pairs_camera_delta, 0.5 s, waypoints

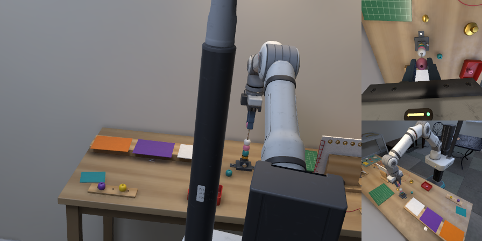R 255 14 1542, -7 91 40, -5 40 -92, 24. Camera 1588, 7 -92 -40

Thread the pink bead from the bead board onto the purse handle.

position x=-2 y=+27 z=+12 grip=-24
